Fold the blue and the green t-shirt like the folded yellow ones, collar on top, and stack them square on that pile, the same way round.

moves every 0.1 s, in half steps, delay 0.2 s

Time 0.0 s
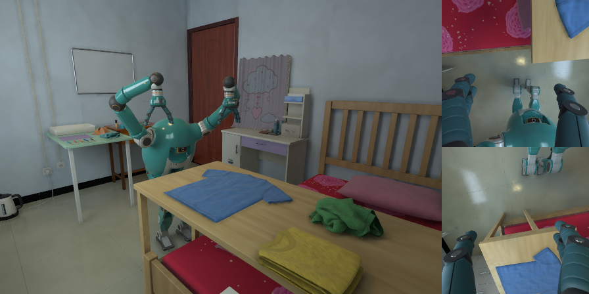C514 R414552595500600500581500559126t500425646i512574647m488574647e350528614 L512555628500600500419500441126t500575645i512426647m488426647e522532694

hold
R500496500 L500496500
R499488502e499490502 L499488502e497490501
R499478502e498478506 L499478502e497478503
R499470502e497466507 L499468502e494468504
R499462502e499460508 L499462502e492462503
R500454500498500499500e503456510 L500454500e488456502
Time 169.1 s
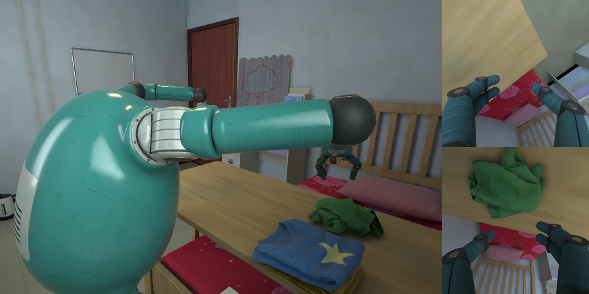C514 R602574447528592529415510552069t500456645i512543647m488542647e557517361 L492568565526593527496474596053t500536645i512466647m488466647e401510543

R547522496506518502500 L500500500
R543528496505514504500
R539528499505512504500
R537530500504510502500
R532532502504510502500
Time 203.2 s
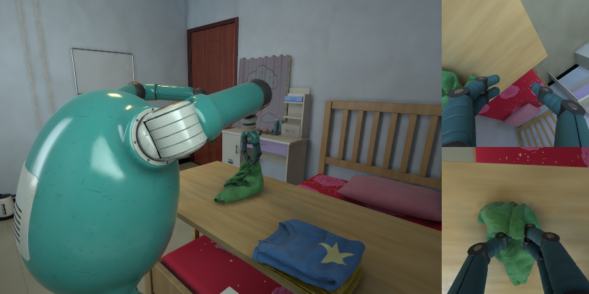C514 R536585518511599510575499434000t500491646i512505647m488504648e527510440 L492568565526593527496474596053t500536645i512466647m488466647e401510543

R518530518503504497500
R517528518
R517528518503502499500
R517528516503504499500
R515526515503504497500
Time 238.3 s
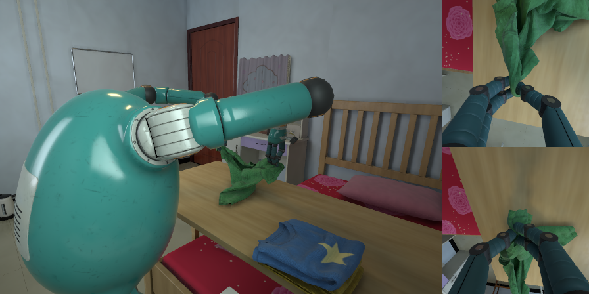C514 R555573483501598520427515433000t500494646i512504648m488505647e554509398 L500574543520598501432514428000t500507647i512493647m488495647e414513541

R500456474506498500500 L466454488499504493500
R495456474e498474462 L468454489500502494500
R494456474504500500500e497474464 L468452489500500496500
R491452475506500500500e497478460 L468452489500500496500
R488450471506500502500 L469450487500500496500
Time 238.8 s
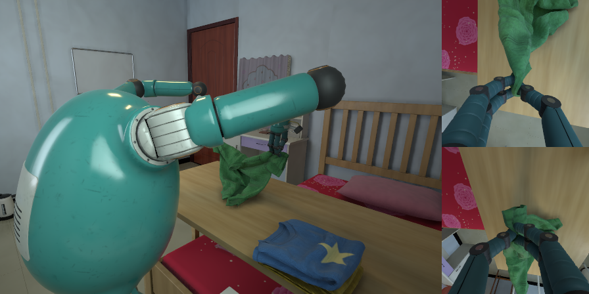C514 R555562477500597526428518433000t500494646i512504648m488505647e555503387 L492563540526597500431519430000t500507647i512493647m488495647e401507542

R486448471504500500500 L469448485500500496500
R484450470504500500500 L471450486498500495500
R484448470506500500500 L471450486499500493500
R482450469506500500500 L469452485500500494500
R481450468504500502500 L469450485500500496500
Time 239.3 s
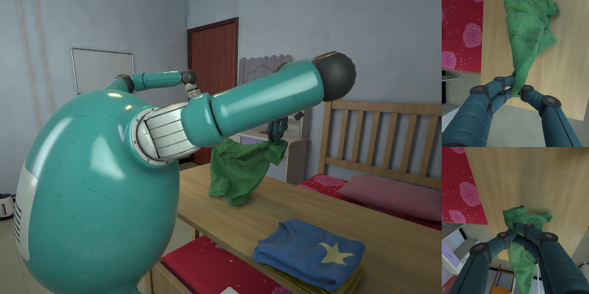C514 R551546468501595531428522434000t500494646i512504648m488505647e554498377 L482548536532595500433522429000t500507647i512493647m488495647e390502540

R481450468504498500500 L472450484500500496500
R480452470506498500500e487480462 L471454482500500496500
R480454470506500500500 L471456482500500496500
R477456471 L471458482500502496500e467484485
R479458472504500500500 L472458480500502494500
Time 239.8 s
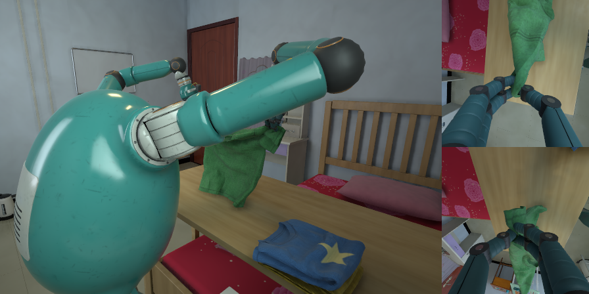C514 R546533460500593537429526435000t500494646i512504648m488505647e551493366 L474535531537593500434526429000t500507647i512493647m488495647e381498537

R479460472504500500500 L472460480500500496500
R479464472504500502500 L472464480500500496500
R478462474504500500500 L472462478500500496500
R478462474504500500500 L472464478500500496500
R476464473504500500500 L472466478500500496500
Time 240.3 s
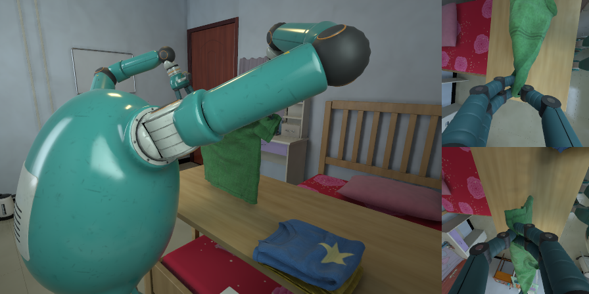C514 R540523452501592540429529436000t500494646i512505648m488505647e548490358 L467524526541591500435529430000t500507647i512493647m488495647e372495534

R476466473504500500500 L472466480502500496500
R478468474503500499500 L472468478
R478470474503500499500 L474470479502500496500
R478472476504500500500 L474472479500500496500
R478472476 L474472479
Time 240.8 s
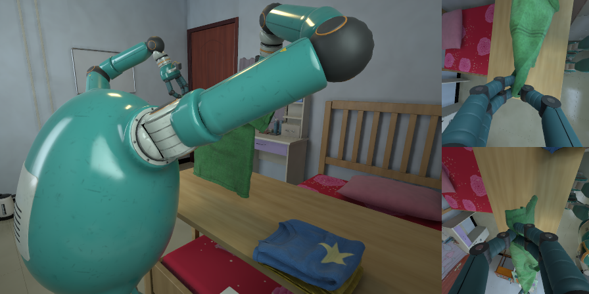C514 R534513445502590544429532437000t500494646i512505648m488505647e545489351 L460515520544590501436532430000t500507647i512493647m488495647e366494531

R479472476503500499500 L476474479499500497500
R480476479504500500500 L477476482502500496500
R480476479 L478476480502500496500
R480478479503500499500 L480478481
R482480482 L480480481499500497500
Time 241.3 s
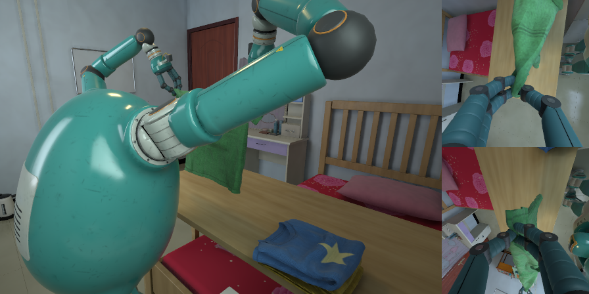C514 R528505438502588548429535439000t500494646i512505648m488505647e543488346 L452507514548588502438535430000t500507647i512493647m488495647e361494528

R483482482502500501500 L483482484
R489488489 L489490491501500498500
hold
hold
hold
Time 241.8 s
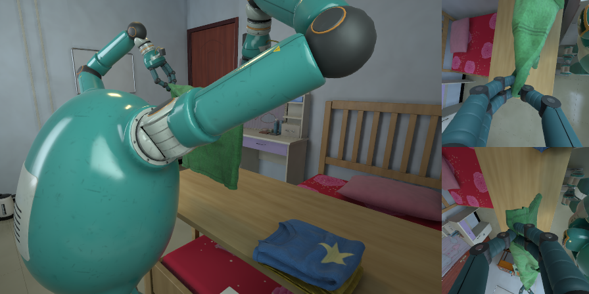C514 R524501434503587549429536440000t500494646i512505648m488505647e541488343 L448503510549587502439537430000t500507647i512493647m488495647e359493526

hold
hold
hold
hold
hold
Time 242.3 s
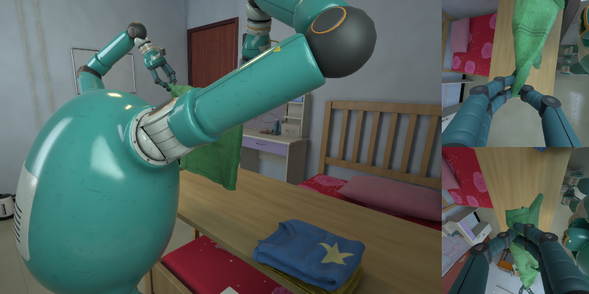C514 R524501434502587549429536439000t500494646i512505648m488505647e541488343 L448503510550587502439537430000t500507647i512493647m488495647e359493526

hold
hold
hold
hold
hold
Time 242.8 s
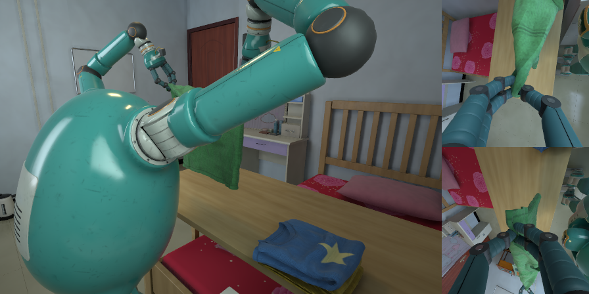C514 R524501434502587549429536439000t500494646i512505648m488505647e541488343 L448503510550587502439537430000t500507647i512493647m488495647e359493526

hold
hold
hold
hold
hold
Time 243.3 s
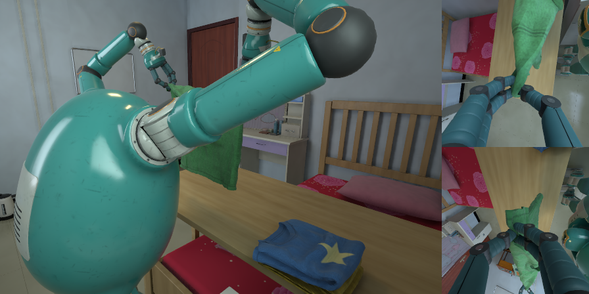C514 R524501434502587549429536439000t500494646i512505648m488505647e541488343 L448503510550587502439537430000t500507647i512493647m488495647e359493526

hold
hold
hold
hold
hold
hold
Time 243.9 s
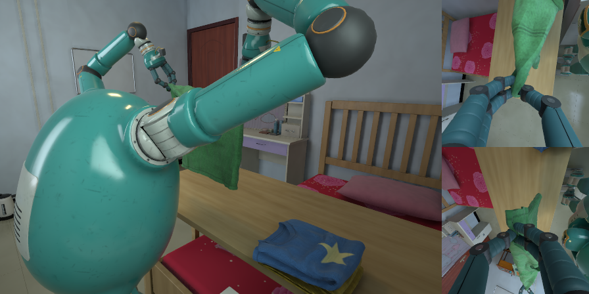C514 R524501434502587549429536439000t500494646i512505648m488505647e541488343 L448503510550587502439537430000t500507647i512493647m488495647e359493526

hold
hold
R492504493 L494504493
R486510486501500498500 L486508486
R483512482 L483510484
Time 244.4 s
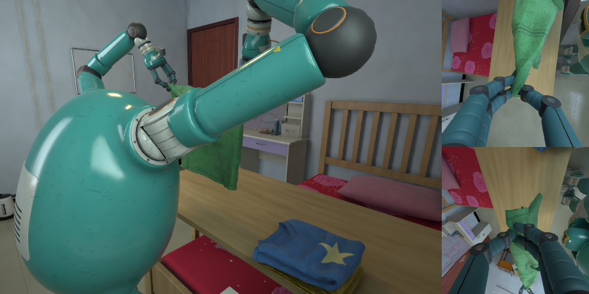C514 R524501434502587549429536439000t500494646i512505648m488505647e541488343 L448503510549587502439537430000t500507647i512493647m488495647e359493526

R483514482 L483512484
R483516484 L483514484
R485516485 L485514485
R485518485 L485516483
R483520484 L485518485
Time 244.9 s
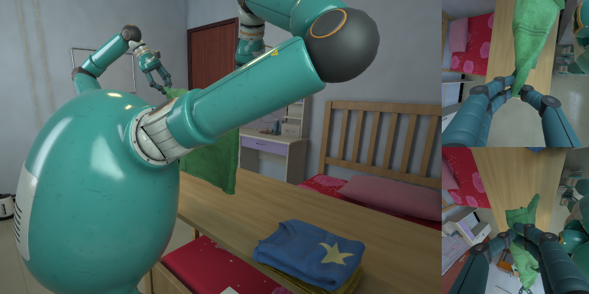C514 R519505429503587549429537440000t500494646i512505648m488505647e540490339 L444506506550587502439537430000t500507647i512493647m488495647e354495524

R483520482 L485518485
R485522483 L485520485
R486524486 L485522485
R486526488 L484526487497500501500
R485530485499498502500 L486530486
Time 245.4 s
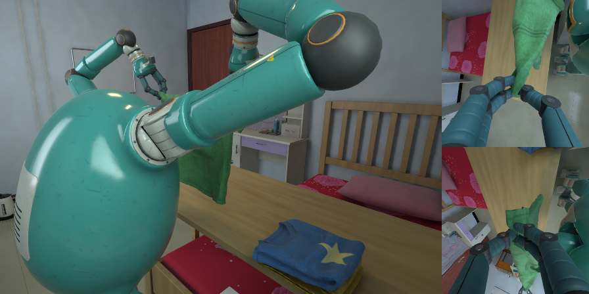C514 R515511425503587549429537440000t500494646i512505648m488505647e538492334 L439511501550587502439537430000t500507647i512493647m488495647e349497521

R485532485498498504500 L486532486497500503500
R488534487 L486534488e483516489
R490534492497500501500 L489534489499502502500e483516489
R495532496497500501500 L495532496499502502500
R502528501497500501500 L501528503499500502500
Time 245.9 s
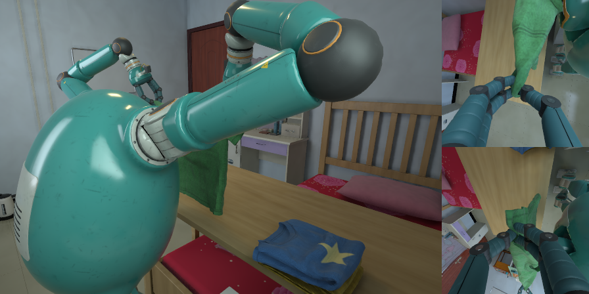C514 R512518421502587549429536439000t500494646i512505648m488505647e535495328 L436519498548588501438535429000t500507647i512493647m488495647e343501517

R511528509 L511528511501500503500
R518526518498500499500 L518526518e506490500
R526524526497500497500 L526524526501500503500e514486508
R529524529 L529524529503500503500
R529526529498500499500 L530524527
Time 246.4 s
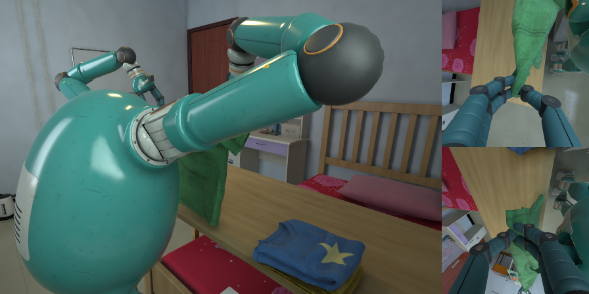C514 R513527423501588547429534438000t500494646i512505648m488505647e535496328 L437527499547588500437533430000t500507647i512493647m488495647e341501515

R528524527498500499500 L528524527501498503500
R528522527496500498500 L528522527
R528522527496500500500e515494526 L528522527501500503500
R528522527e512496522 L527522528500500504500
R528520527497500501500e514498523 L527522528498500504500
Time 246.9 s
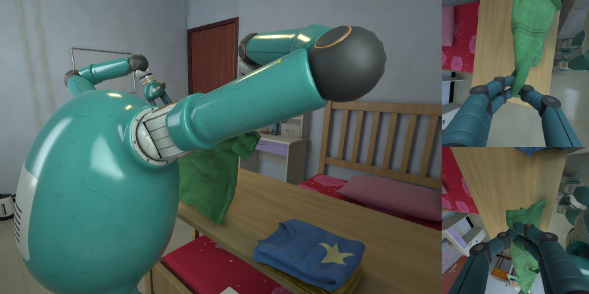C514 R522534432502590544430532437000t500494646i512505648m488505647e540496335 L446534508544590502437532430000t500507647i512493647m488495647e348499521

R528522527496500500500e517498528 L527522528498500504500
R530524527496500500500 L528522527498500504500
R528524527496500500500 L528524527498500504500
R528524527497500501500 L528522527501500503500
R528526527497500501500 L528524527500500504500
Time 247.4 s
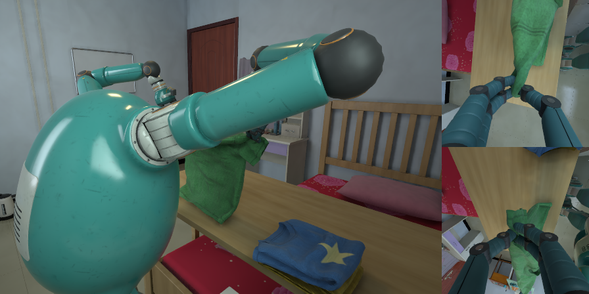C514 R529540439501592540429529436000t500494646i512504648m488505647e544495342 L454541515540592500435528429000t500507647i512493647m488495647e356499527

R526526526496500500500 L526526526498500504500
R526526526495500502500 L525528528498500504500
R527528524 L526528526498502504500
R527530524497500501500 L526528526498502504500
R527528524496500500500 L526528526498500504500
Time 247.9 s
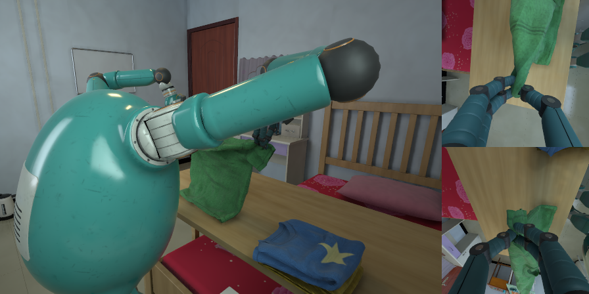C514 R537547447499593537429525434000t500494646i512504648m488505647e549497351 L461548523537593499434525429000t500507647i512493647m488495647e364501533

R524528525495500502500 L524530525498500504500
R524530525497500503500 L525530523498500504500
R525532523497500501500e508504527 L524530525498500504500
R525530523497500501500 L525530523498500504500
R525528523496500500500 L523530522498500504500
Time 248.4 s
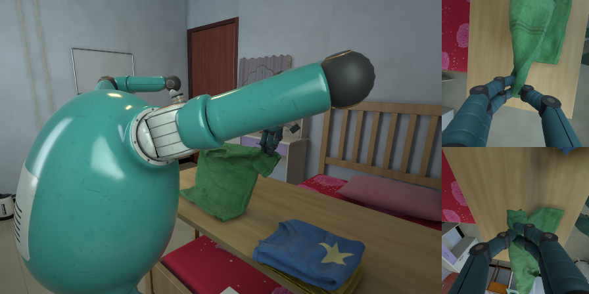C514 R544556453497594533428521434000t500494646i512504648m488505647e552500359 L468556530533594497432521429000t500507647i512493647m488495647e373504537

R525532523495500502500 L522532524498500504500
R523532522497500503500 L522530524498500504500
R523530522497500503500 L523530522498500504500e531510508
R523528522496500500500 L523530522498500506500e532504507
R521530522496500500500 L523528522e532510507
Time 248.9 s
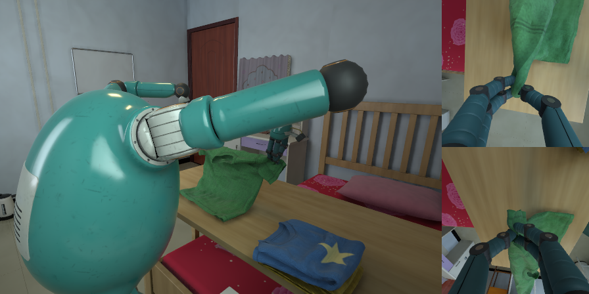C514 R550564460495595529428517433000t500494646i512504648m488505647e555503367 L475565536529596495432517429000t500507647i512493647m488495647e381509541

R522530520497498501500 L521528522498500504500
R522530520497500503500 L520530521498502504500
R522528520495500502500 L522528520498502504500
R522528520 L522528520498500504500
R520528519497500501500 L520530519498500504500
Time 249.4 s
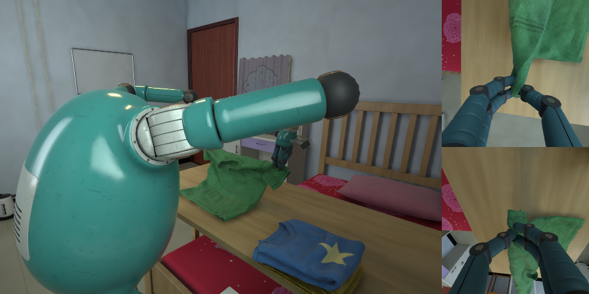C514 R556572466493596525428513432000t500494646i512504648m488505647e557507376 L481573542525597492430513429000t500507647i512493647m488495647e390512543

R520528519497500501500 L518528518498500504500
R518528518496500500500 L518528518498500504500
R518528518495500502500 L518528518500500504500
R518526518 L517528518500500504500
R517526516497500501500 L517526518498500504500
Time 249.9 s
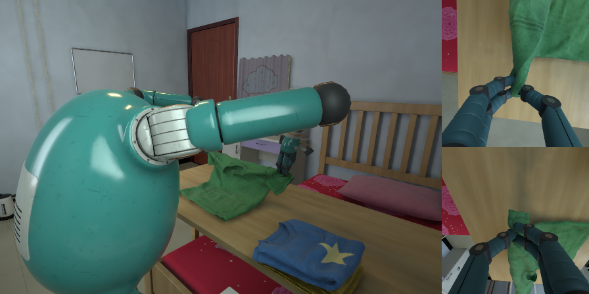C514 R562580471492597521428509431000t500494646i512504648m488505647e557512384 L486581547521597490430508429000t500507647i512493647m488495647e398517544

R515526515495498502500 L515526515498500504500
R515526515495498502500e496512535 L515526515498500506500
R515526515495500502500 L515526515498500506500
R515524515495500502500 L515524515497502503500
R514524512495500502500 L514524514498502504500
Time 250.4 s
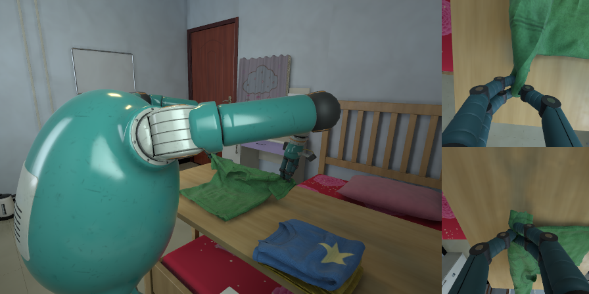C514 R566587476489598517429504430000t500494646i512504648m488505647e557517393 L490588552516598489429504429000t500507647i512493647m488495647e406521544

R513524512496500500500 L514524514498500506500
R513524512497500501500 L513524512498500506500
R513524512497500503500 L513522512498500504500
R513522512495500502500 L511522511498500504500
R511520511496500500500 L511522511498500504500
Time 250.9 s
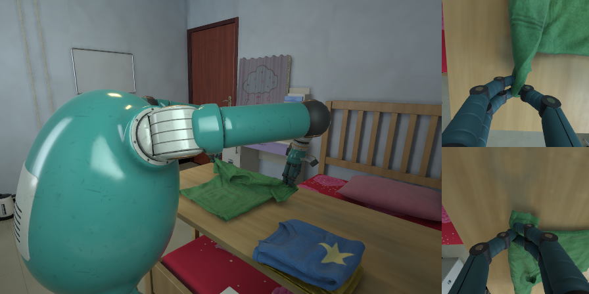C514 R570594479487598513429500430000t500494646i512504648m488504647e555522401 L494595555512598486429499430000t500507647i512493647m488495647e415526542

R511520511496500500500 L511520511498500504500
R510518508497498501500 L510518508498500504500
R507512505 L505512504
R504504502500500500500
hold
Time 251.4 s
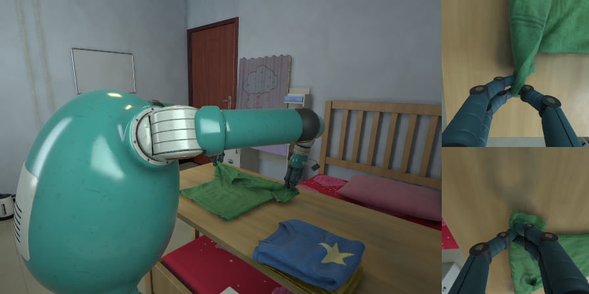C514 R573599482485598510429496429000t500494646i512504648m488504647e552527409 L497601558509598484429495430000t500507647i512493647m488495647e422530540

hold
hold
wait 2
R501500498
hold
hold
